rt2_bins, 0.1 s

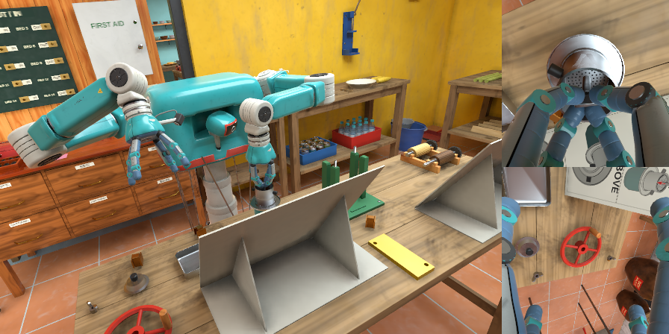R 474 -281 1094, 47 0 -88, 69 -62 37, 126, tips 0 -73 123, 72 0 123, 0 72 123, -72 0 123. L 439 2 948, -1 0 -100, -39 92 1, 10, tips 0 14 121, 10 0 124, 0 -10 123, -8 0 123. Base. Camera 1095 -339 1358, -82 38 -43, 47 88 -11

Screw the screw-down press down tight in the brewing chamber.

0 128 128 128 128 128 128 0 128 128 128 128 128 128 128 128 128 128 128 128 128 128 128 128 128 128 230 128 128 128 128 128 128 128 128 128 127 128 128 128 128 128
